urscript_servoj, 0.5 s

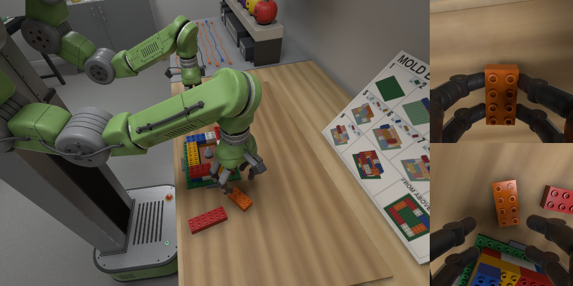R joints 6 -18 74 55 122 145 -91, 485 -238 887, 0 0 -100, -88 -47 0, 50, tips 18 -32 146, 18 33 146, -18 33 146, -18 -32 146. L joints -6 -37 69 81 120 148 31, 394 164 861, 0 0 -100, 9 100 0, 25, tips 19 20 145, 18 -21 145, -18 -21 145, -18 20 145. Torso joints 699. Base. Camera 439 -561 1356, 1 70 -72, 99 -10 -9
servoj([0.1014, -0.3105, 1.2902, 0.9636, 2.1357, 2.5293, -1.5964]) # right
rq_move(155) # right
set_thumb([0.018, -0.032, 0.146]) # right
set_index([0.018, 0.033, 0.146]) # right
set_middle([-0.018, 0.033, 0.146]) # right
set_ring([-0.018, -0.032, 0.146]) # right
servoj([-0.1089, -0.6460, 1.2073, 1.4058, 2.0942, 2.5766, 0.5479]) # left
rq_move(205) # left
set_thumb([0.019, 0.020, 0.145]) # left
set_index([0.018, -0.021, 0.145]) # left
set_middle([-0.018, -0.021, 0.145]) # left
set_ring([-0.018, 0.020, 0.145]) # left
set_torso([0.699])
set_base([0.000, 0.000, 0.0000])

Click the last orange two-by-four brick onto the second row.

servoj([0.1639, -0.2752, 1.1916, 0.9641, 2.2381, 2.3942, -1.6827]) # right
rq_move(154) # right
set_index([0.018, 0.034, 0.146]) # right
set_ring([-0.018, -0.033, 0.146]) # right
servoj([-0.4472, -0.4661, 1.2949, 1.2066, 1.9246, 2.7767, 0.8036]) # left
rq_move(236) # left
set_thumb([0.019, -0.011, 0.128]) # left
set_index([0.018, 0.024, 0.117]) # left
set_middle([-0.018, 0.024, 0.117]) # left
set_ring([-0.018, -0.025, 0.118]) # left
set_torso([0.702])
set_base([0.000, 0.000, 0.0003])
